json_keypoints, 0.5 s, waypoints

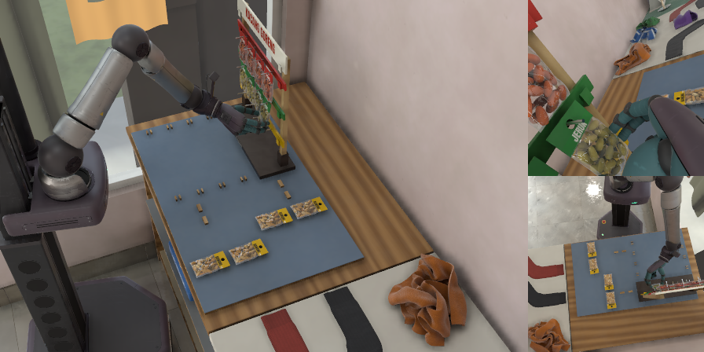R 644 230 195, 90 20 -39, 21 -98 -1, 47, tips 15 15 124, 24 77 125, 6 77 125, -10 42 58, -22 41 52. Base. Camera 360 -1272 1501, 14 69 -72, 98 -18 1
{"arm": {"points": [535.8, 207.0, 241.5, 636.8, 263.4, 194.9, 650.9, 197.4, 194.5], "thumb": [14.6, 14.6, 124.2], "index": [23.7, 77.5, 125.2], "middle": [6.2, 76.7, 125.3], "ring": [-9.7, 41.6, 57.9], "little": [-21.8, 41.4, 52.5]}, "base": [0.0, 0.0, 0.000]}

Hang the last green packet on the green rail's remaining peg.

{"arm": {"points": [526.7, 203.1, 239.8, 626.9, 261.7, 193.4, 642.3, 193.1, 193.3], "thumb": [14.5, 12.5, 124.3], "index": [23.8, 79.7, 125.2], "middle": [6.2, 79.0, 125.5], "ring": [-9.8, 41.7, 57.8], "little": [-21.3, 40.5, 53.0]}, "base": [-0.2, -0.5, 0.000]}
